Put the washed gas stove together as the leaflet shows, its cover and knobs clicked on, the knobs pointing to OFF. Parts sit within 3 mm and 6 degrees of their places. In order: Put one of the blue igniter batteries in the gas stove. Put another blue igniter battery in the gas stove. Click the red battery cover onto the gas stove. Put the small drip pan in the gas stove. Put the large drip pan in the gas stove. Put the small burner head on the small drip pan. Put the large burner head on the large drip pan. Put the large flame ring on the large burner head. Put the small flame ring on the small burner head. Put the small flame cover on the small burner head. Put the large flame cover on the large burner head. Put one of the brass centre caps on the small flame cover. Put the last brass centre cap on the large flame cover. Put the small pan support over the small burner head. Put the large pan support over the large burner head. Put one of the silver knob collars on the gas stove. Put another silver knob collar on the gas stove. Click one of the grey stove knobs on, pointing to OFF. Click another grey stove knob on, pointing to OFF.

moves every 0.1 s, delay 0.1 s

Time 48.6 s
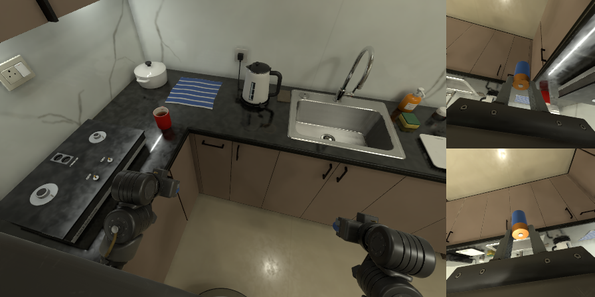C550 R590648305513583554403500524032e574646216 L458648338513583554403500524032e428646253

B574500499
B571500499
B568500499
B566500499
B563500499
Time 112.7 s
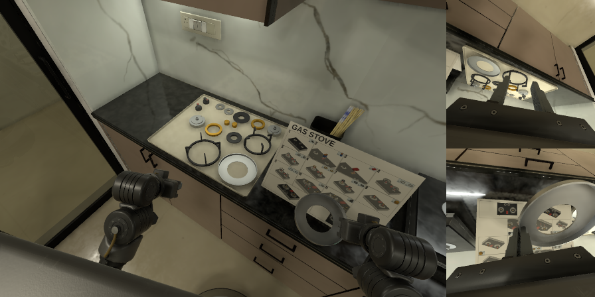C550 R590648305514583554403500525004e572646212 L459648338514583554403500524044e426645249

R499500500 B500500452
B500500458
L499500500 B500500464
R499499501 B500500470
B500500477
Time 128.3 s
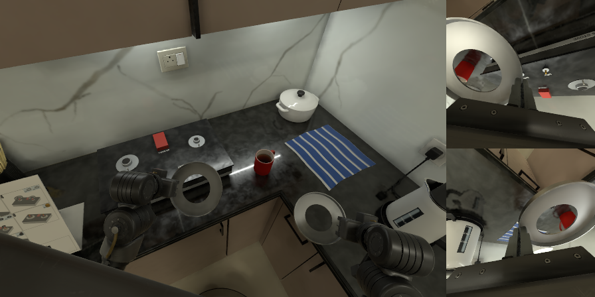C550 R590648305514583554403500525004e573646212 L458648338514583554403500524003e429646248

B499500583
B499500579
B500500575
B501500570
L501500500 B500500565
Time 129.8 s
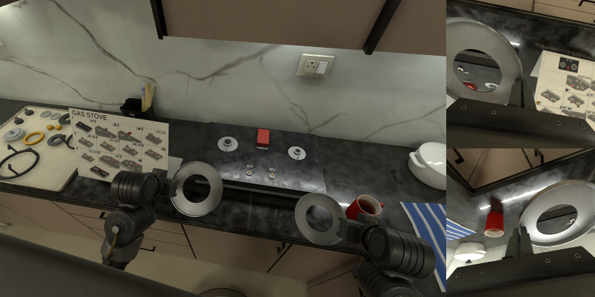C550 R590648305514583554403500525004e573646212 L459648338514583554403500524003e430646248

L501499499
hold
hold
hold
R501502515499505501500 L506502511497495499500
R501505532498510502500 L513505524493490498500
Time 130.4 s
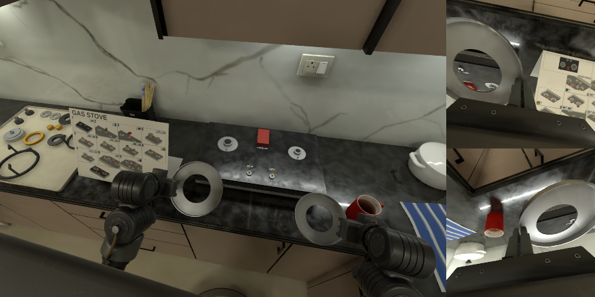C550 R590648305514583554403500525004e574646214 L459648338514583554403501524003e429646251

R502508549496514503500 L520508538490486498500
R502510559495516504500 L525510546488483498500
R502509563495518504500 L527510549487481497500
R500508563495519505500 L528510548487480497500
R500508562495519505500 L529509547487480496500
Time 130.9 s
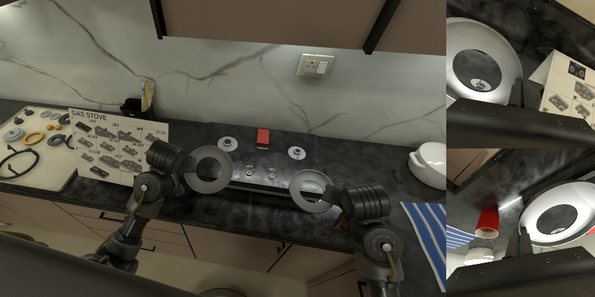C550 R591653332524588542414499551004e589640245 L470653359502592539400505493003e437641283

R500508562495519505500 L528508547487480497500
R500508562495519504500 L528508547487480496500
R500508560496518504500 L527509546488482497500
R499507554497516504500 L525508540490484497500
R498506544497513503500 L521506532492486497500
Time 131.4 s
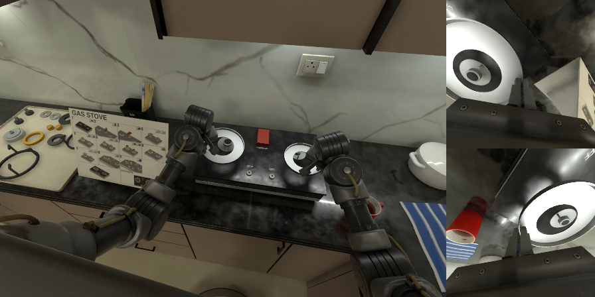C550 R592658363529593524436500577004e586623278 L483658384495599516409502459003e455624310

R498508529498510502500 L514508519495490498500
R498511516499506501500 L508511509497494498500
R499508506500503501500 L504509502
hold
hold
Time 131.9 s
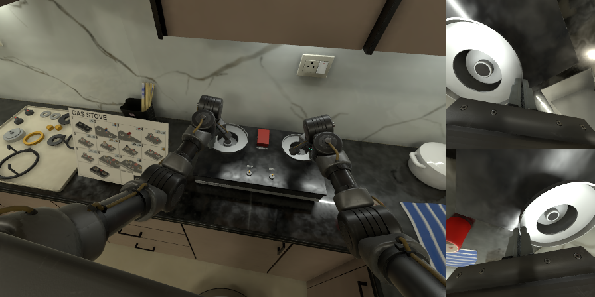C550 R592662375530594517447502585004e581614288 L489663392496600507415500447003e462616316

hold
hold
hold
L499499500
hold
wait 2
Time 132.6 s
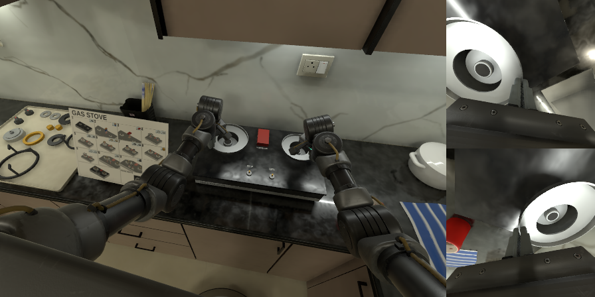C550 R592662375530594517447502585004e581615288 L488663392496600507415500447003e462617316

R500507501 L500507499501500500500
R500514501501500499500 L499514499
R500516500 L499516499501500500500
R500512500 L500512500
R500509500 L501508500
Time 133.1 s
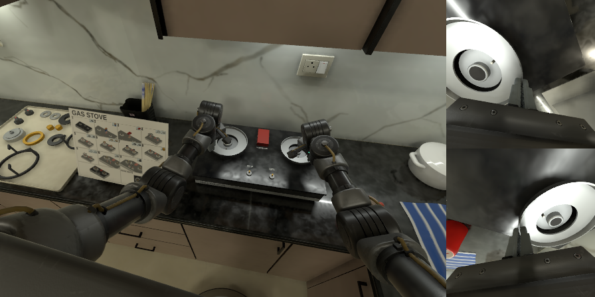C550 R592667375531594517447502585004e581615288 L488668391495600508415500447003e462618315

R499505500 L501505500
R499504499 L500503500
R499504499 L500503499
L500502500
R500500500
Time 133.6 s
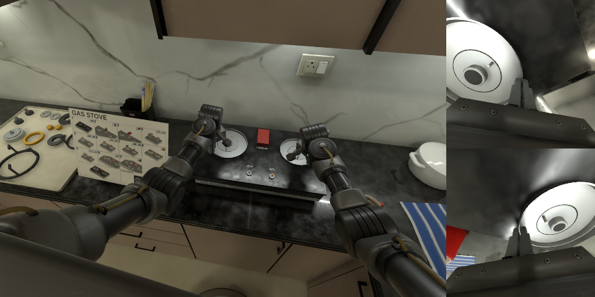C550 R592670375530594517447501585004e580615288 L488671392496600508415501447003e462618315

hold
hold
R500500500500500500510 L500500500500500500511
hold
hold
hold
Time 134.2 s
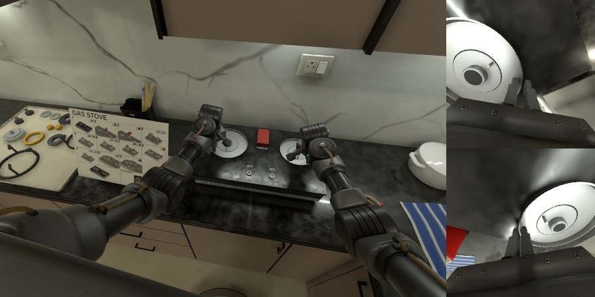C550 R592670376530594517447502585012e580615289 L488671392496600508415500447014e462618315

R500494500 L500495500
R500484500 L500486500
R500476492501497499500 L496478494502503501500
R501474477502492498500 L490476483506509501500
R501477459503487497500 L482479470509514502500
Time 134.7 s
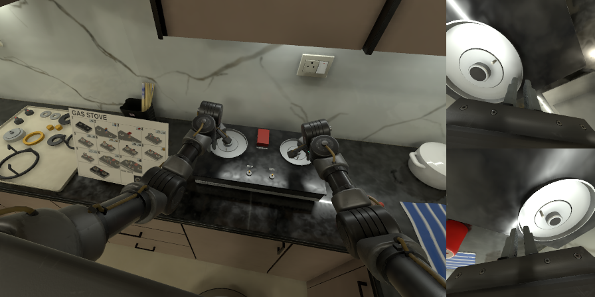C550 R592665375530593518446501584014e581616287 L488666391495599509414501448014e461618314

R500481446504484496500 L477482459511518502500
R499487439504483496500 L474486452512519502500
R499489439504483496500 L473488451512519502500
R499490439504482496500 L473488452512519502500
R499490439504481496500 L473488453512519503500
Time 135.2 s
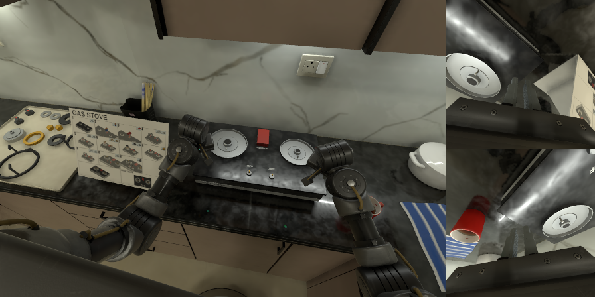C550 R591655346528589535423499564014e592636254 L475656369499595532402506480014e440639288

R499490439504481497500 L474488453512519503500
R498489440504482497500 L475488454512519502500
R498490446504483497500e469515441 L477489459510516502500
R498492453503485498500e462511449 L481491465509514502500
R499494462503488498500 L485493472507511502500
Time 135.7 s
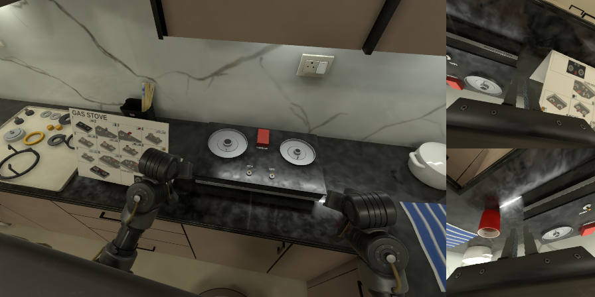C550 R590650317519585550407500536014e580645223 L463650347509586550401503513014e430646259

R499495470502490498500 L487495478506509501500
R500497480501493499500 L491496486504506501500e503501475
R501499490 L496498493e503500489
hold
R501501501
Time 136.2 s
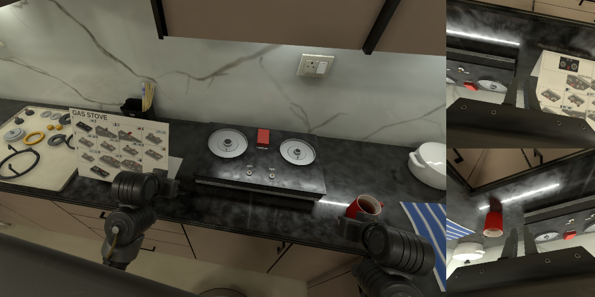C550 R590647306513583554403500524014e572646213 L459648338514582555403500524014e430646248

L500501501
hold
hold
R499500499 L501500499
R499500500
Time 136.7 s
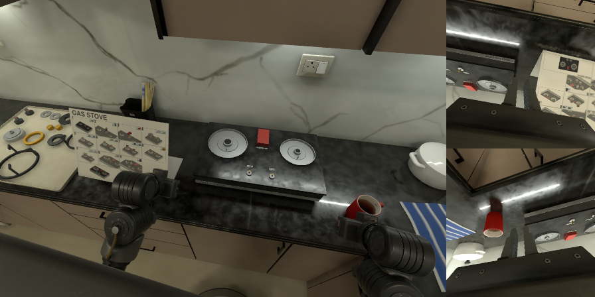C550 R590648306513583554403500524014e572646213 L459648338514583555403500524014e430646248

hold
hold
hold
hold
B500500504
B500500509
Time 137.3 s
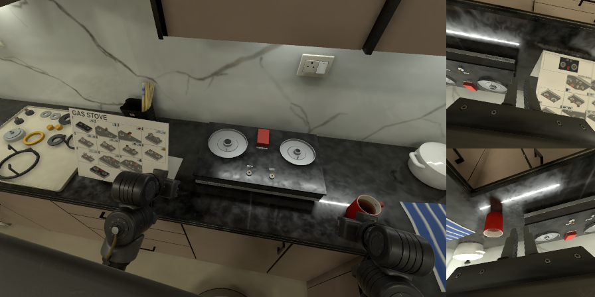C550 R590648305513583554403500524014e572646213 L459648338514583555403500524014e430646248

B500500517
B500500523
B500500530
B500500537
R499500501 L499500500 B500500543
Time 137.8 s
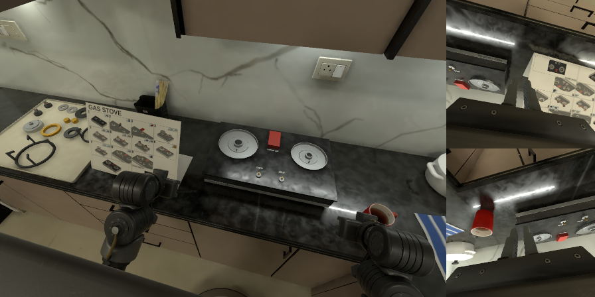C550 R590648305513583554403500524014e572646213 L459648338513583555403500524014e430646248

B500500548
B500500553
B500500560
B500500565
L499500499 B500500568
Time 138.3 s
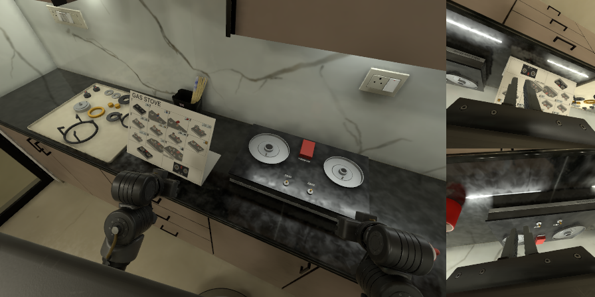C550 R590648306513583554403500524014e572646213 L459648338514583555403500524014e430646247

B500500572
B500500576
B500500580
B500500582
R499499500 B500500584
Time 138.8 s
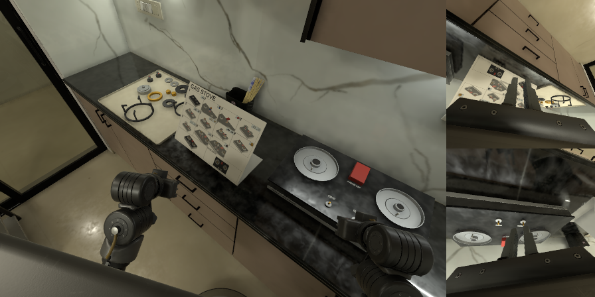C550 R590648306513583554403500524014e572646211 L458648338514583555403500524014e431646249

B500500586
B500500589
R500500500 B500500589
B500500589
B500500587
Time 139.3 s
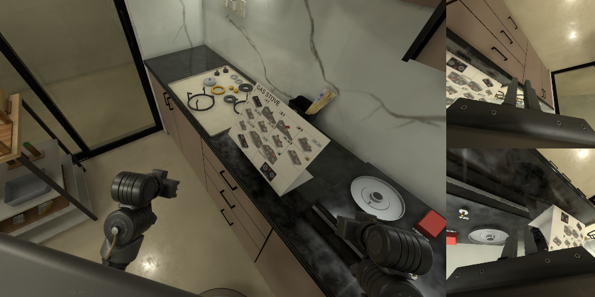C550 R589648306513583554403500524014e572646213 L458648338514583555403500524014e430646247

B500500587
B500500586
B500500584
B500500581
B500500578
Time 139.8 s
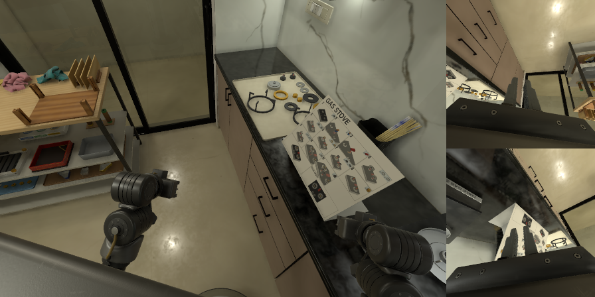C550 R589648306513583554403500524014e572646213 L459648338514583555403500524014e430646247

B500500575
B500500570
B500500566
B500500561
B500500555
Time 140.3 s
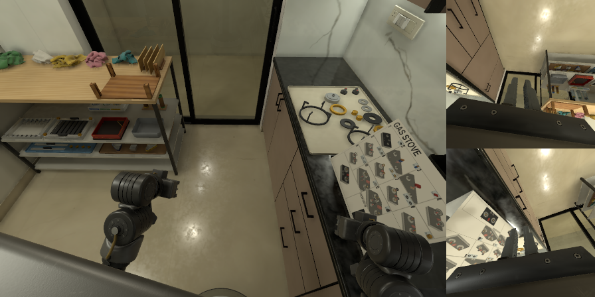C550 R589648306514583554403500524014e572646213 L459648338514583555403500524014e430646247

R501500499 B500500550
L501499500 B500500545
B500500539
B500500532
B500500525
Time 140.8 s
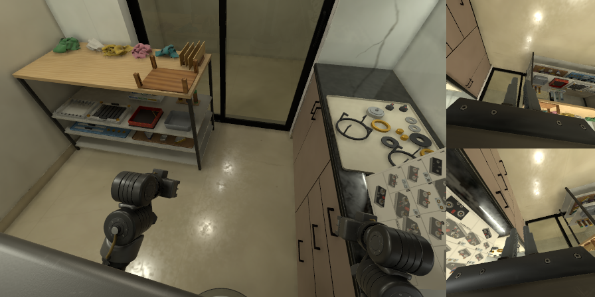C550 R590648306514583554403500524014e572646212 L459648338514583555403500524014e430646248

B500500519
L501500500 B500500512
R501500499 B500500505
hold
hold
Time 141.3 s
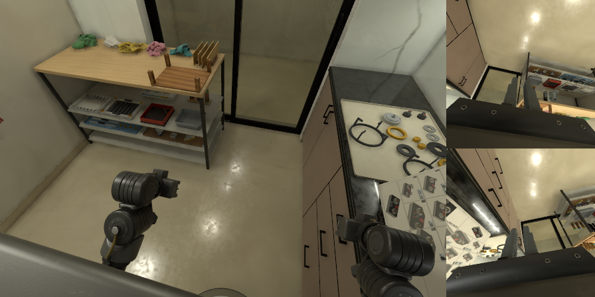C550 R590648305513583554403500524014e572646213 L459648338514583555403500524014e430646247

hold
B501500500
B504500500
B509500500
B514500500
B519500500
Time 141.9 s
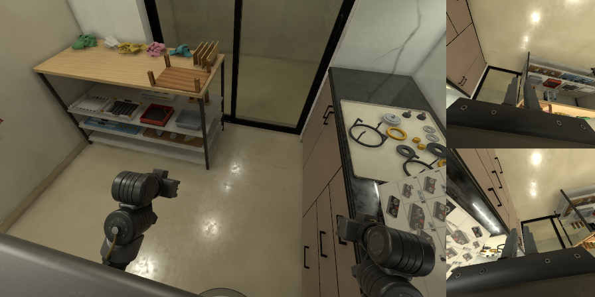C550 R590647306514583554403500524014e572646215 L459648338514582555403500524014e430646249

B525500499
B530500499
B535500499
B538500499
B543500499
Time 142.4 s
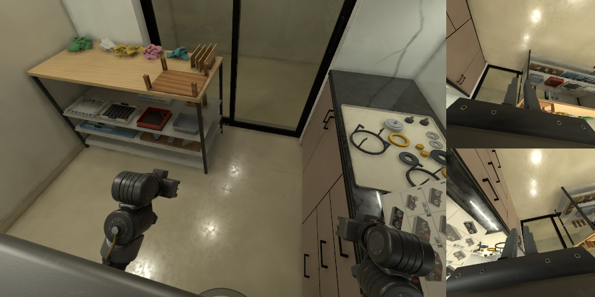C550 R590648306513583554403500524014e573646215 L459648338514583555403500524014e431646250

B548500499
B552500499
B555500498
B559500498
B562500498
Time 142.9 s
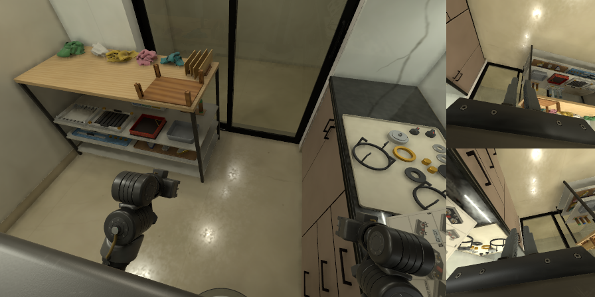C550 R590648306513583554403500524014e572646213 L459648338514583555403500524014e430646248

B566500499
B568500498
B571500498
B572500498
B575500498
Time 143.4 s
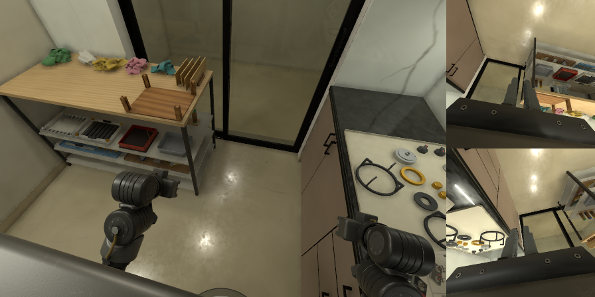C550 R590648305513583554403500524014e573646217 L459648338514583555403500524014e431646251

B576500498
B577500498
B578500498
B579500498
B578500498
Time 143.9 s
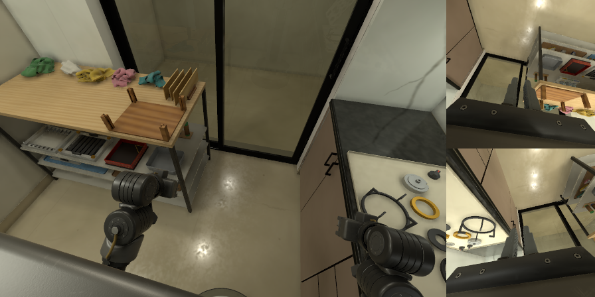C550 R590648305513583554403500524014e573646217 L459648338514583555403500524014e431646252

B578500498
B577500498
B576500498
B575500498
B572500498
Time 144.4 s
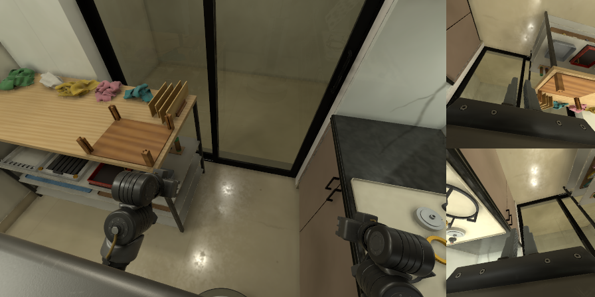C550 R590648305513583554403500524014e573646217 L459648338514583555403500524014e431646251

B570500498
B569500498
B565500499
B562500499
B559500499
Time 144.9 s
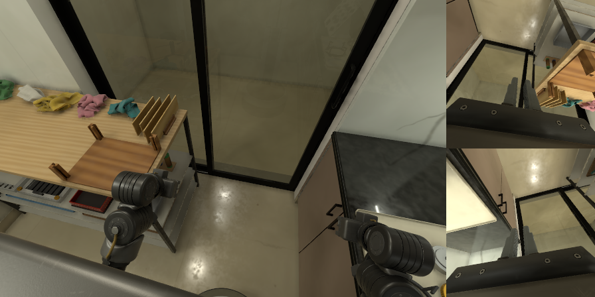C550 R590648305513583554403500524014e573646216 L459648338513583555403500524014e431646250

B556500498
B552500499
B548500499
B543500499
B539500499
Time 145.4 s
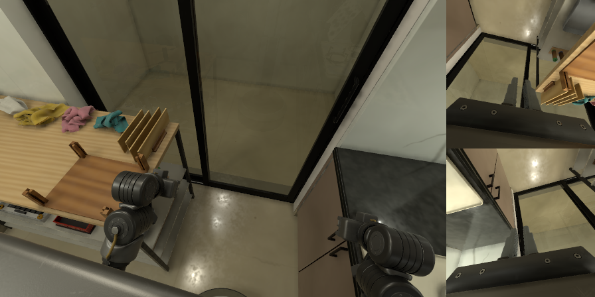C550 R590648305513583554403500524014e572646214 L459648338513583554403500524014e430646249

B535500499
B531500499
B525500499
B520500499
B515500500
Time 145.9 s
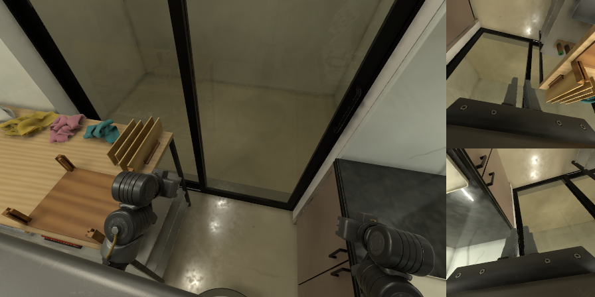C550 R590648305513583554403500524014e572646213 L459648338513583554403500524014e430646248

B510500500
hold
B501500497
B500500490
B500500479
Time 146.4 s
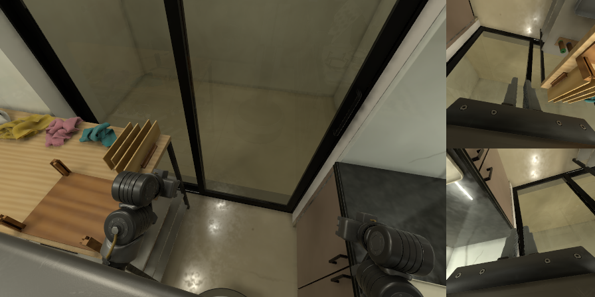C550 R590648305513583554403500524014e572646212 L459648338514583555403500524014e430646248

R501500500 B500500467
L502500501 B500500457
B500500449
R501500499 B500500441
B500500435
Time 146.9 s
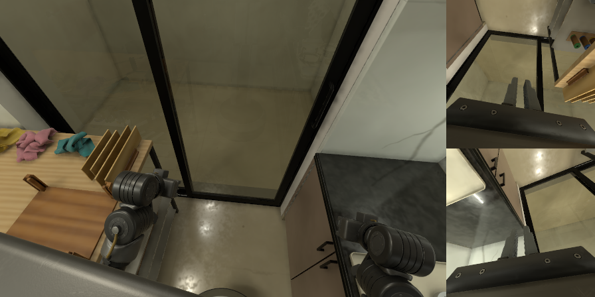C550 R590648305513583554403500524014e572646213 L459648338514583555403500524014e430646247

R500500499 B500500429
L501500500 B500500423
B500500419
R501500499 B500500417
B500500417
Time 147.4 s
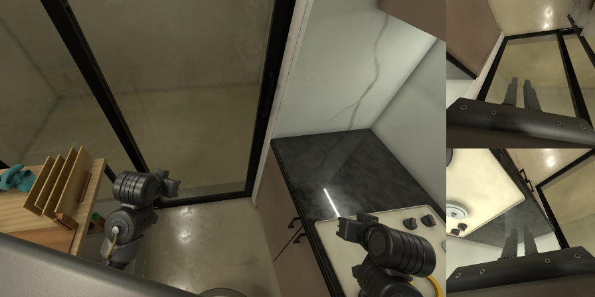C550 R590648305513583554403500524014e572646210 L459648338514583555403500524014e431646250

B500500417
B500500417
B500500419
B500500423
B500500429
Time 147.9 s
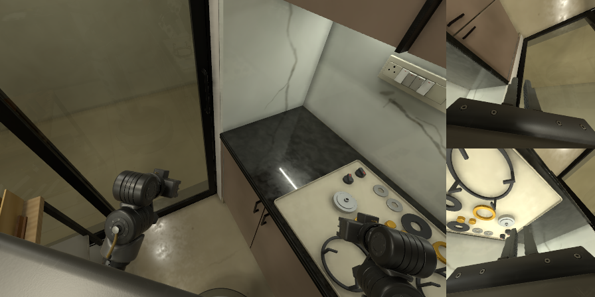C550 R590648305513583554403500524014e571646210 L459648338513583555403500524014e431646250

B500500435
B500500442
R499500501 L499500500 B500500450
B500500460
L499500500 B500500469
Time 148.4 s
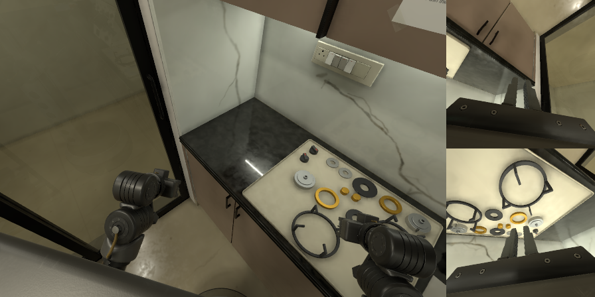C550 R590648305513583554403500524014e572646213 L459648338513583555403500524014e430646248

B500500479
R499499500 L499500499 B500500489
R499499501
R499500501 L499500500
hold
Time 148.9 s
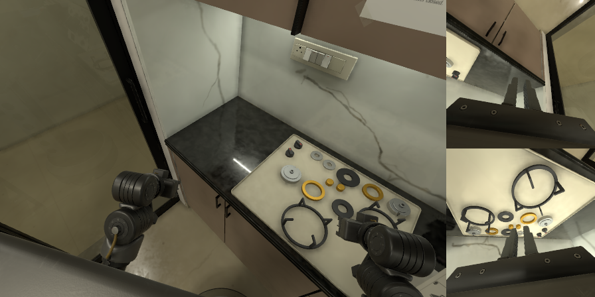C550 R590648306513583554403500524014e572646213 L459648338513583555403500524014e430646248

hold
hold
R515504505499505501540
R532509512499510501540
R547514518498514501540
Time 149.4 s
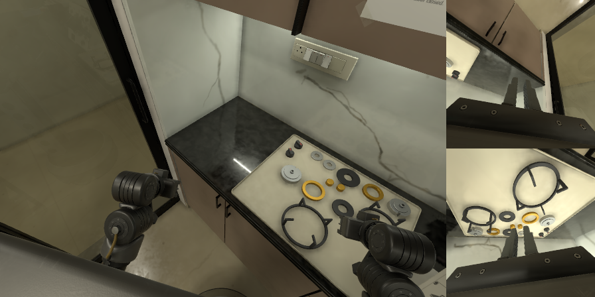C550 R596649308516584552405500531014e574646216 L459648338514583555403500524014e430646248

R555516520498516502540
R560517521498518502540
R561517521498519502540
R561517521498519502540
R562517522497519502540
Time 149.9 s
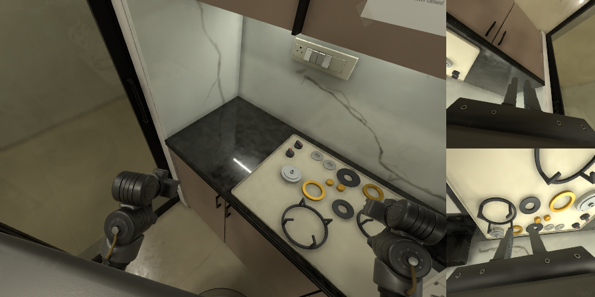C550 R623657317527586543417498556039e581645228 L459648338514583555403500524014e430646247

R562518522497519502540
R562517522498519501500
R560517521498519501500
R558516520498518501500
R552514518498516502500
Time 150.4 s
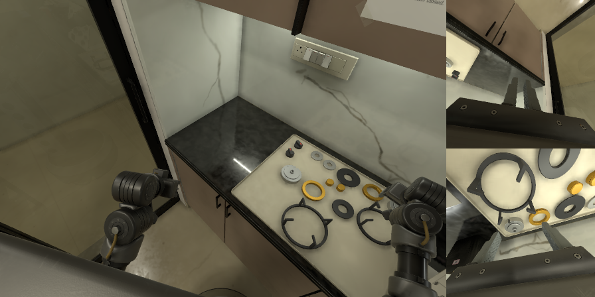C550 R654667329535589528440499580086e596637246 L459648338514583555403500524014e430646247

R545512516498514501500
R536510513499512501500
R528507510499509500500
R515503505500505500500
R505500502
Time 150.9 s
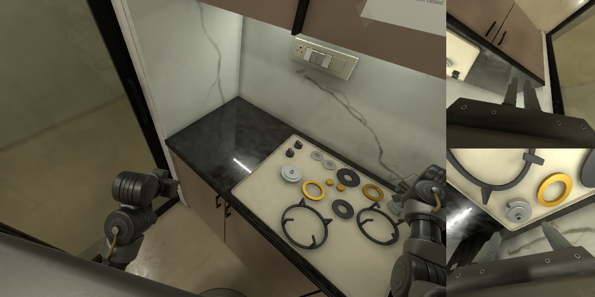C550 R674672336538591517458500591086e606624264 L459648338513583555403500524014e430646247

R500500500
hold
R500502500
R500513500
R500524500500501500500
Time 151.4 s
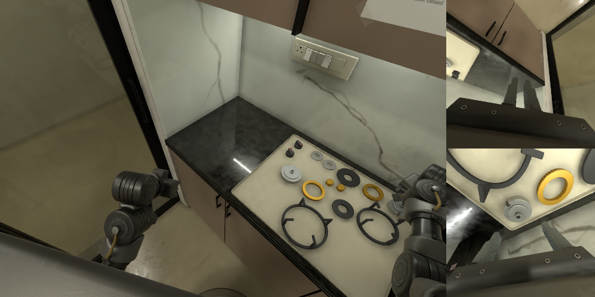C550 R674674336539590518459500591086e606624265 L459648338514583555403500524014e430646247

R500530500
R500529500
R500523500
R499516500
R500510499
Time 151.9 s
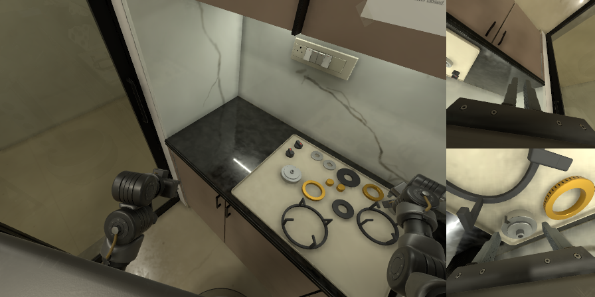C550 R674687336539591517459500591086e605624267 L459648338514583555403500524014e430646247

R500507499
hold
R500502500500501500479
hold
hold
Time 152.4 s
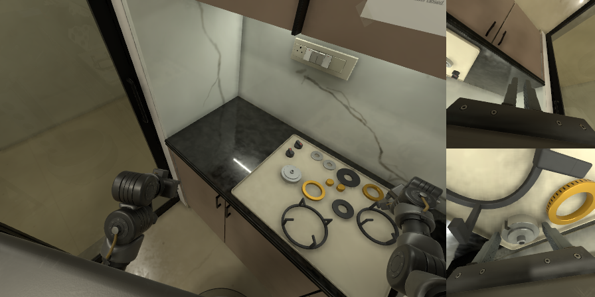C550 R674690336539591517460500592074e605623268 L459648338514583555403500524014e430646247

hold
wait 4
R501499500
hold
hold
hold
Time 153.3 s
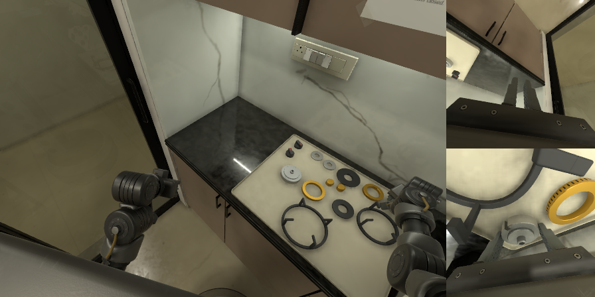C550 R674690336539591517460500592072e605623268 L459648338513583555403500524014e430646247

R500488499
R499474499500499500500
R499460500500497500500
R495452498500495499500
R480453493501491498500
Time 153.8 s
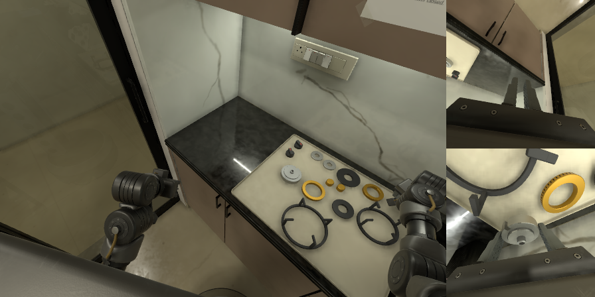C550 R674678335538591518458500591072e605624265 L459648338513583555403500524014e430646247

R462462487502486498500
R448474482502483498500
R443481479502483498500
R441485478502483498500
R441487479502483498500
